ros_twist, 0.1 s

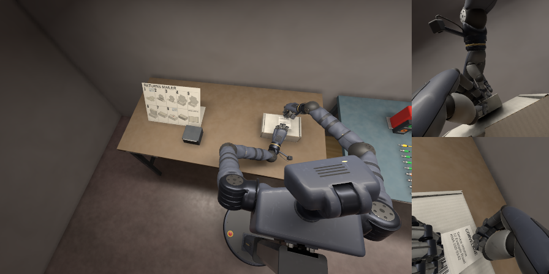R 680 -48 961, -3 -2 -100, 76 65 -3, 0, tips 15 43 123, 21 53 126, 5 50 125, -13 51 121, -28 53 109. L 599 -48 950, 85 -30 -43, -44 5 -90, 0, tips 15 -40 124, 20 -51 125, 3 -50 125, -12 -52 121, -27 -48 109. Base. Camera -60 226 2022, 42 18 -89, 21 -97 -10

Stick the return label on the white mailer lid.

right_twist: {linear: {x: -0.002, y: 0.005, z: -0.088}, angular: {x: 0.00, y: 0.00, z: 0.00}}
right_gripper: {position: 0.000}
right_thumb: {thumb_x: 0.000, thumb_y: 0.000, thumb_z: 0.000}
right_index: {index_x: 0.000, index_y: 0.000, index_z: 0.000}
right_middle: {middle_x: 0.000, middle_y: 0.000, middle_z: 0.000}
right_ring: {ring_x: 0.000, ring_y: 0.000, ring_z: 0.000}
right_little: {little_x: 0.000, little_y: 0.000, little_z: 0.000}
left_twist: {linear: {x: 0.000, y: 0.000, z: 0.000}, angular: {x: 0.00, y: 0.00, z: 0.00}}
left_gripper: {position: 0.000}
left_thumb: {thumb_x: 0.000, thumb_y: 0.000, thumb_z: 0.000}
left_index: {index_x: 0.000, index_y: 0.000, index_z: 0.000}
left_middle: {middle_x: 0.000, middle_y: 0.000, middle_z: 0.000}
left_ring: {ring_x: 0.000, ring_y: 0.000, ring_z: 0.000}
left_little: {little_x: 0.000, little_y: 0.000, little_z: 0.000}
cmd_vel: {linear: {x: 0.000, y: 0.000}, angular: {z: 0.00}}
